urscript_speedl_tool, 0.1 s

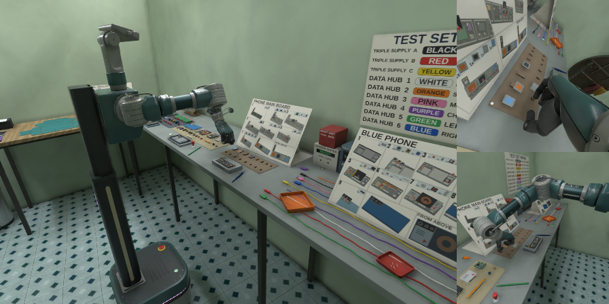R -24 518 1335, 3 100 -1, 52 -2 -85, 15, tips 16 24 106, 17 66 107, 6 44 74, -10 40 66, -22 39 60. Base. Camera 565, -2 39 92, 100 5 0

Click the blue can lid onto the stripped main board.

speedl(in_tool([0.054, -0.005, 0.021, 0.00, 0.00, 0.00]), a=5)
rq_move(219)
set_thumb([0.000, 0.000, 0.000])
set_index([0.000, 0.000, 0.000])
set_middle([0.000, 0.000, 0.000])
set_ring([0.000, 0.000, 0.000])
set_little([0.000, 0.000, 0.000])
set_base([0.000, 0.000, 0.00])
